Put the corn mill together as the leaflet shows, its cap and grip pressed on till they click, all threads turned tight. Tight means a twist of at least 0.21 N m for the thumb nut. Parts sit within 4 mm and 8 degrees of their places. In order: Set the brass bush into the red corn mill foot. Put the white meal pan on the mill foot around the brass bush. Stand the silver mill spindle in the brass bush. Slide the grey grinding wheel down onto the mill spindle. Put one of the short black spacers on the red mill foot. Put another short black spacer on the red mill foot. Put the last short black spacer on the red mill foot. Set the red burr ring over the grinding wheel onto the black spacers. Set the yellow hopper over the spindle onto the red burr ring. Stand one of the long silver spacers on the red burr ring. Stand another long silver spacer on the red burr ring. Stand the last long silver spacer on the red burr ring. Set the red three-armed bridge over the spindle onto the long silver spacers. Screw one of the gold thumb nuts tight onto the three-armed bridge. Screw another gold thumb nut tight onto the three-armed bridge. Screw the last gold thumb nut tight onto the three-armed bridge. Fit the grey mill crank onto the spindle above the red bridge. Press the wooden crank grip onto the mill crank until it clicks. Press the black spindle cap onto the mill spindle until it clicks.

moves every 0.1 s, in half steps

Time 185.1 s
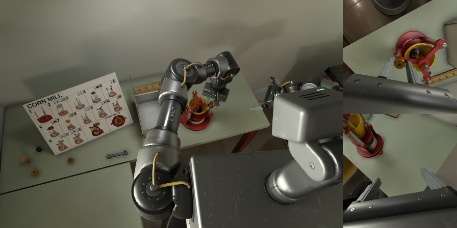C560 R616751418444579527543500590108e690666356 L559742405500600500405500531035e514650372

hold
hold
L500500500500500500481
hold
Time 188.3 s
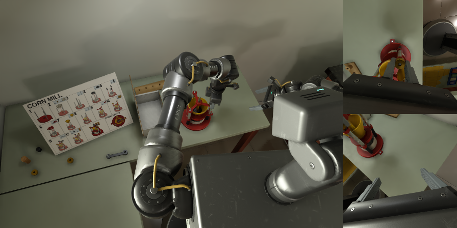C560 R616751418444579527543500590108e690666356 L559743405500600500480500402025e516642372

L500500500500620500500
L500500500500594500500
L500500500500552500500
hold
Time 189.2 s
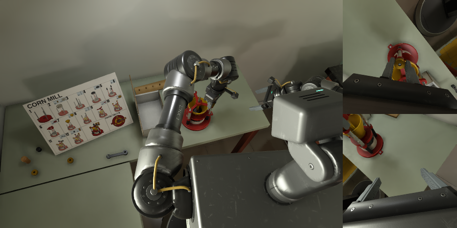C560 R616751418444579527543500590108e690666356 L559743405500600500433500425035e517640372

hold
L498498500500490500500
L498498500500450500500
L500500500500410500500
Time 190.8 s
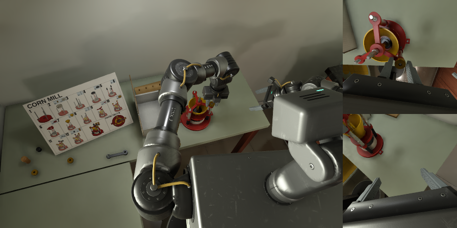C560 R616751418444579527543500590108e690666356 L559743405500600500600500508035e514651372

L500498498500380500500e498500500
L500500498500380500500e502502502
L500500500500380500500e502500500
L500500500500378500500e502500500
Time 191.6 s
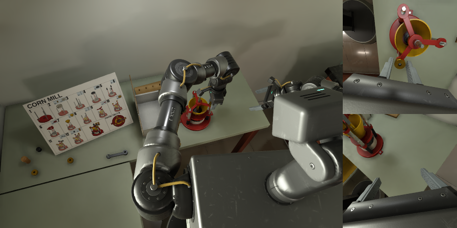C560 R616751418444579527543500590108e690666356 L559742405500600500489500599035e513651372

L500498500500380500500e502490500
L500498500500380500500e502496500
L500500500500380500500e500502498
L500500498500388500500
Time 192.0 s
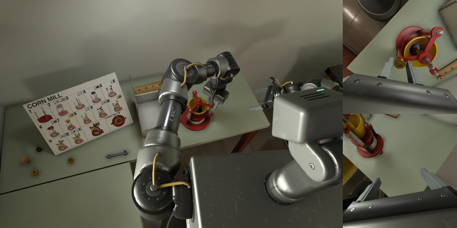C560 R617751418444579527543500590108e690666356 L559742405500600500416500554035e514650372

L500500498500426500500
L500500500
hold
L500500500
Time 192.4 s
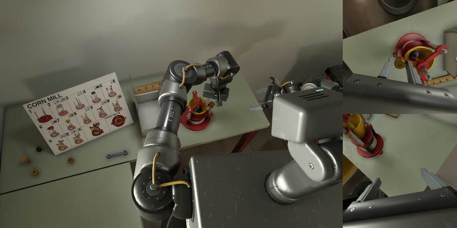C560 R616751418444579527543500590108e690666356 L559742405500600500403500524035e514652372

L500500500500500500481
hold
hold
hold
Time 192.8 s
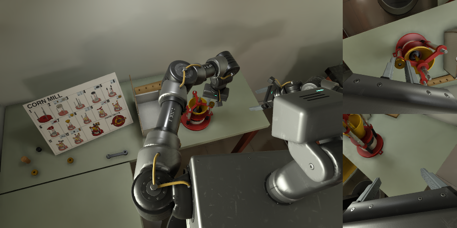C560 R616751418444579527543500590108e690666356 L559742405500600500403500524027e514652372

hold
L500500500500528500500e500486500
L500500500500572500500
L500500500500606500500
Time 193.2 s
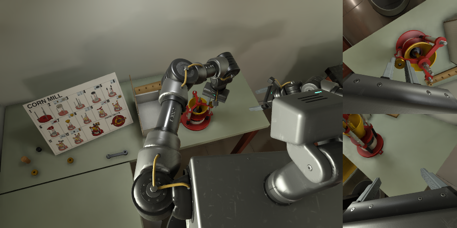C560 R616751418444579527543500590108e690667356 L559742405500600500409500542027e514650372

L500500500500618500500
L500500500500620500500e508470497
L500500500500620500500
L500500500500620500500
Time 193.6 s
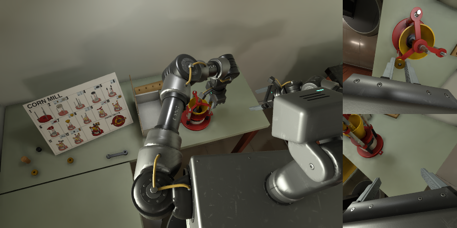C560 R616750418444579527543500590108e690666356 L559743405500600500475500597027e515645372

L500500498500620500500e504484501
L500500498500620500500e500492502
L500500498500622500500e498500500
L500500498500620500500e500500500
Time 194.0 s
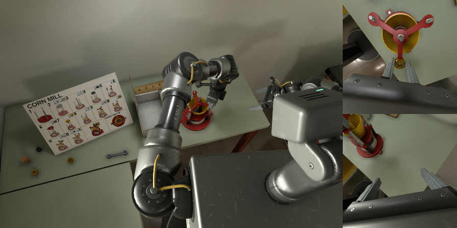C560 R617751418444579527543500590108e690666356 L559743405500600500552500585027e516643372

L500500498500620500500e502498500
L500500498500620500500e502496502
L500500498500622500500e500500500
L500500498500622500500e500500502
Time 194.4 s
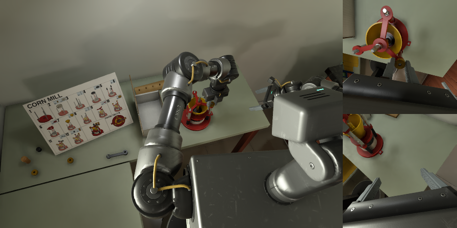C560 R616751418444579527543500590108e690666356 L559743405500600500597500523027e516642372

L500500498500620500500e500500502
L500500498500620500500e500502502
L500500498500620500500e500502502
L500500498500620500500e498506502
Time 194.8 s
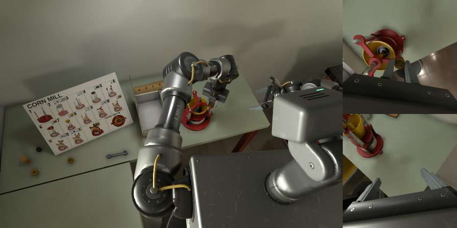C560 R616751418444579527543500590108e690666356 L559743405500600500589500455027e516642372

L500500498500620500500e500504500
L500500498500622500500e502500500
L500500498500620500500e504496499
L500500498502618500500e498498500
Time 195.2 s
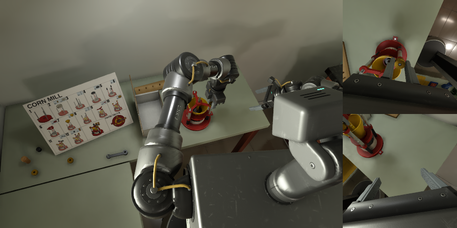C560 R616751418444579527543500590108e690666356 L559743405500600500521500402027e517642372

L500500498502620500500e496500503
L500500498500622500500e500500502
L500500498500622500500e502496502
L500500498500594500500
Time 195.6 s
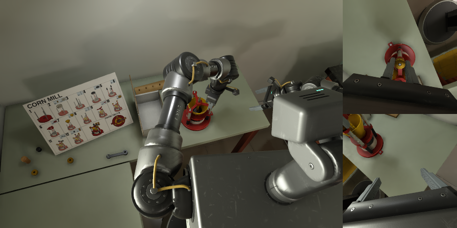C560 R616751418444579527543500590108e690666356 L559743405500600500445500416027e517642372

L500500500500550500500
hold
hold
L500500500500500500510
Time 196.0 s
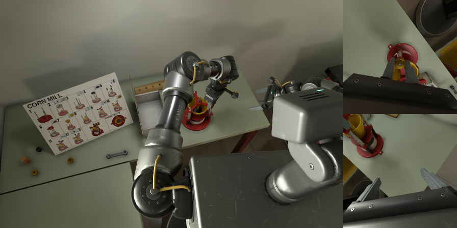C560 R616751418444579527543500590108e690666356 L559743405500600500435500424027e517641372

L500500498500500500508
hold
hold
hold
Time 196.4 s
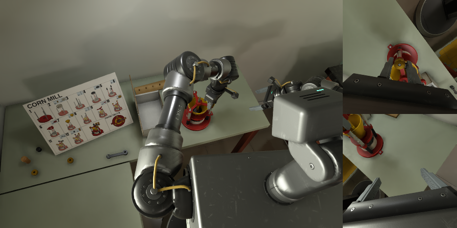C560 R616751418444579527543500590108e690666356 L560743405500600500435500424035e517641372

L498498500500476500500
L498500500500438500500
L498500500500406500500
L498500500500394500500
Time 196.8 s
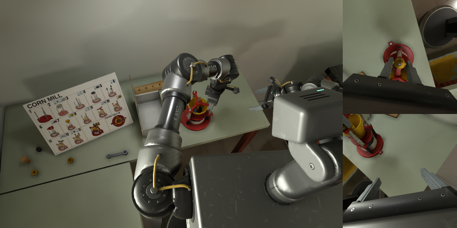C560 R617751418444579527543500590108e690666356 L559743405500600500463500407035e516644372

L500500500500394500500
L500500500500394500500
L500500500500394500500
L500500500500394500500
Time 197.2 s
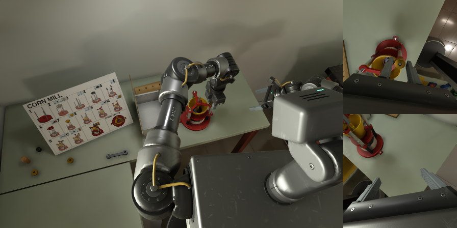C560 R616751418444579527543500590108e690666356 L559743405500600500541500409035e514649372

L500500500500394500500e496516499
L500500500500396500500e500502500
L500500500500418502500
L500500498500458502500
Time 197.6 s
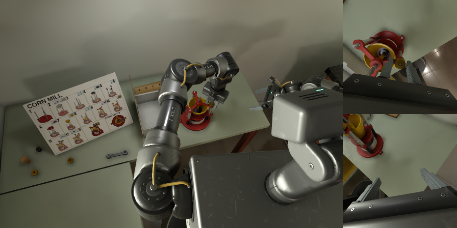C560 R616751418444579527543500590108e690666356 L559743405500600500586500448035e514651372

hold
hold
L500500500500500500481
hold
hold
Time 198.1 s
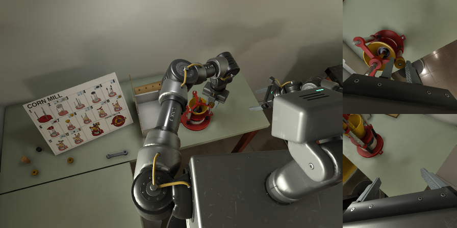C560 R616751418444579527543500590108e690666356 L559743405500600500587500450026e514651372

hold
hold
L500500500500524500500
L500500500500562500500
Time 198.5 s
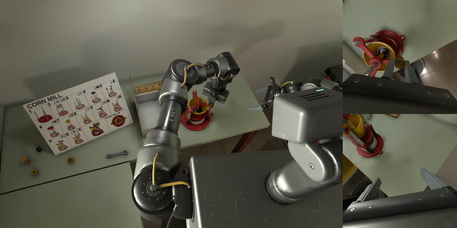C560 R616751418444579527543500590108e690666356 L559743405500600500587500450026e514651372

L500500500500594500500
L500500500500604500500
L500500500500606500500
L500500500500606500500
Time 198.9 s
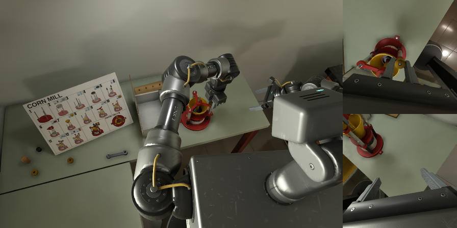C560 R616751418444579527543500590108e690666356 L559743405500600500536500407026e515646372

L500500500500592500500
L500500500500484500500
hold
hold
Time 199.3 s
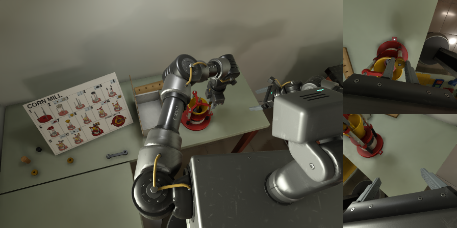C560 R617751418444579527543500590108e690666356 L559743405500600500525500403026e515646372

hold
hold
L498500500500500500510
hold
hold
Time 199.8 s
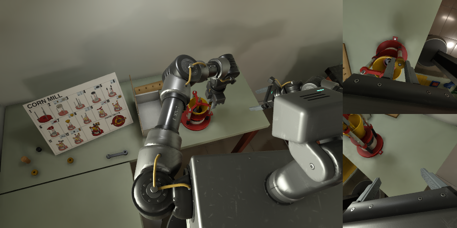C560 R617751418444579527543500590108e690666356 L559743405500600500527500404025e515646372

hold
L500494498
L495468495500498500500
L486444488500494500500
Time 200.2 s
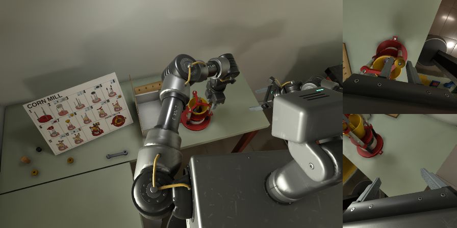C560 R617751418444579527543500590108e690666356 L559741405500600500527500404035e514644372

L468452474500484500500
L447478455500472500500
L426502438500460500500
L408508427500450500500
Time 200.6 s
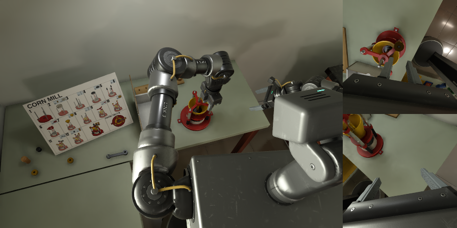C560 R617751418444579527543500590108e690666356 L550735397500600500543501410035e500640374

L398512416500444500500
L391510409500440500500
L391510405498440498500e375512476
L387508406498438500500e382498471
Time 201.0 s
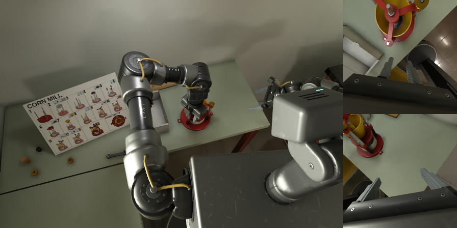C560 R616751418444579527543500590108e690666356 L530737381500600501573501432035e476643371

Re500500500 L385510406498438500500e389486464
L387508406498438500500e391494458
L387508406498438500500e387502448
Re500498500 L385510408498438500500e385512436
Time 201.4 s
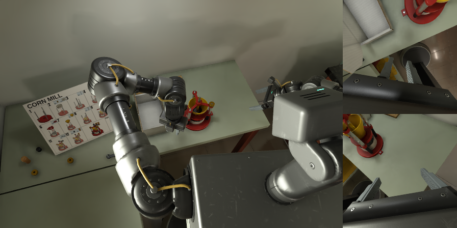C560 R617751418444579527543500590108e690666356 L511738366500600500593500462035e454642363

L382512417500438500500e385512424
L377516423500436500500e377514407
L373518436500436500500e376512389
L369522449498436500503e382510374
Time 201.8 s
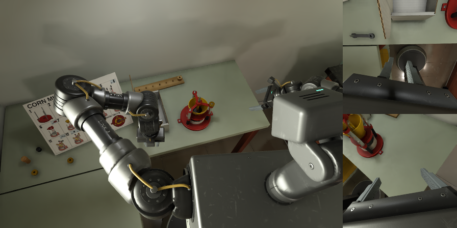C560 R616751418444579527543500590108e690666356 L488741350500600501600500503035e431645346

L365526464498438500500
L363530476500440500500
L361534489500440500500
L362534494500440502500
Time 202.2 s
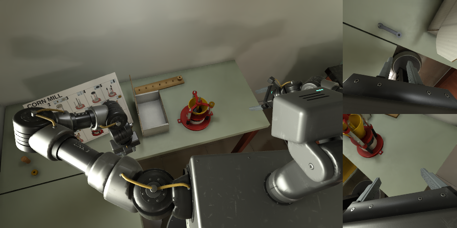C560 R616751418444579527543500590108e690666356 L459747344501600500588499548038e412647319

L361536501500442502500
L361536503500442500503
L361536503500442500500e483500440
L361538503500442502500
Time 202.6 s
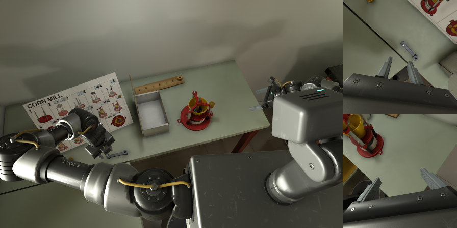C560 R616751418444579527543500590108e690666356 L433754344501600500563500578041e406648302

L363540502500442502500
L363542502500442502500
L365542504500442500500
L371544503500446502500
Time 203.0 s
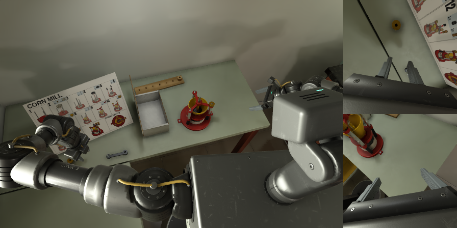C560 R616751418444579527543500590108e690666356 L406762345501600500529500596041e406650300

L391544502502454502500
L415542503502464502503
L442536503500474500500
L460526504500484502500
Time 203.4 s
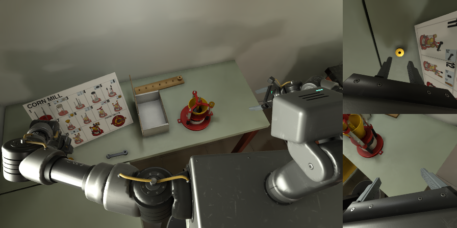C560 R616751418444579527543500590108e690666356 L388770345501600500503500600044e408656305

L480516501500490502500
L492506499
hold
hold
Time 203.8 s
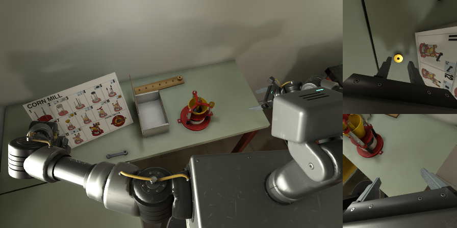C560 R616751418444579527543500590108e690666356 L385772345500600500499500600044e409658307

hold
hold
hold
L502516500
L502532500
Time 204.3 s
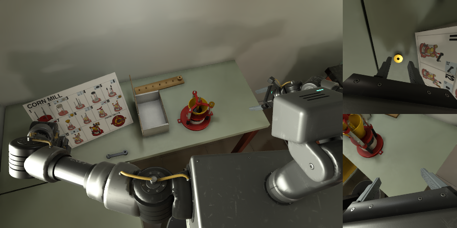C560 R616751418444579527543500590108e690666356 L386774345500600500499500600044e409659307

L502538498
L502532498
L502528498
L502524498e507516517
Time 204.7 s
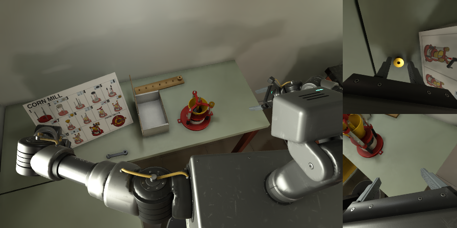C560 R616751418444579527543500590108e690666356 L386780345500600500499500600044e411663310

L500516498500500500500
hold
hold
L500498500500500500472
hold
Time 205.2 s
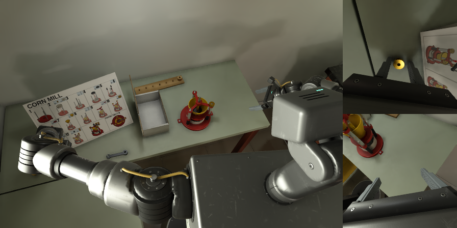C560 R616751418444579527543500590108e690666356 L386782345500600500499500600044e411664311

hold
hold
L500500500
hold
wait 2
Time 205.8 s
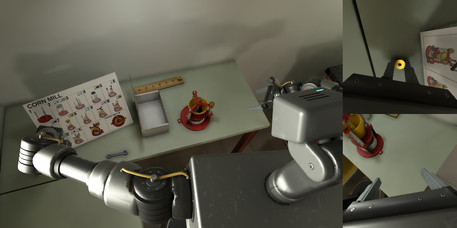C560 R616751418444579527543500590108e690666356 L386782345500600500499500600025e411664311

L500470500
L504442499
L523422503500496500500
L547424503500490500500
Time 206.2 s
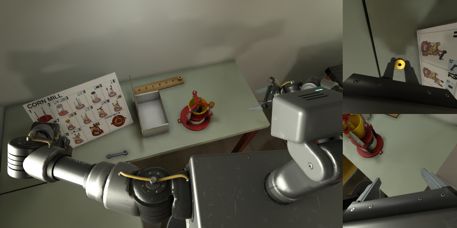C560 R616751418444579527543500590108e690666356 L387773345500600500498500600025e409658307

L572424507500486500500
L588424509500482498500
L607424514500478498500
L621426514498474498500
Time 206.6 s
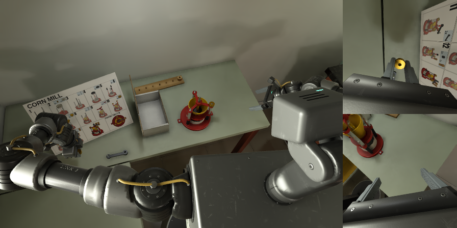C560 R616751418444579527543500590108e690666356 L403758347500600501487499599025e405650298

L632428517498474498500e499474508
L634432516500474498500
L636436516500472500500
L638438514498472500500
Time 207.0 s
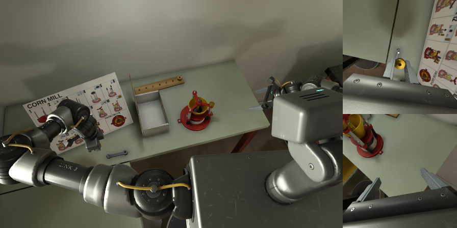C560 R616751418444579527543500590108e690666356 L431744350499600501467499594025e406646301

L636438516498472498500
L636438518500472498500
Re500500500 L637440522500472498500e540462605
L637442526498472498500e557444623
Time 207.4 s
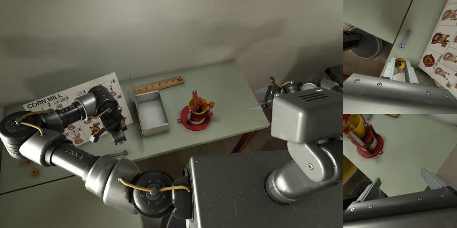C560 R616751418444579527543500590108e690666356 L456732353500600501451499587025e411642316

L635446536498470498500e579432634
L635452549498470498500e591440632
L627462564498470500500e597456623
L621470579500468498500e608470611
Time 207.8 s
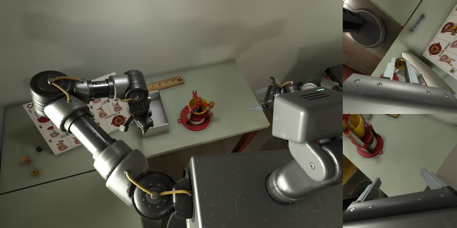C560 R617751418444579527543500590108e690666356 L481723363499600500435500576025e427631341

L615482594500466498500
L610490603502468500500
L607498609500470500500e621484581
L604502612502470500500e624484570
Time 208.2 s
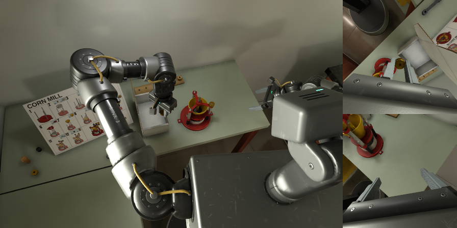C560 R616751418444579527543500590108e690666356 L502722382500600499420500560025e449628359

L602502616502468500500e627494562
L600502616502468500500e623510552
L598504617502468500500e636516546
L596504613502470500500
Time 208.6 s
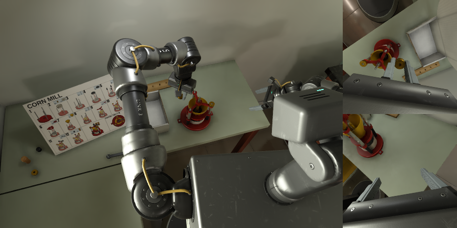C560 R616751418444579527543500590108e690666356 L522722405500600499409500542025e474628370

L588504604502472500500
L576508590502476500500
L559524570502482500500
L544542554502486500500
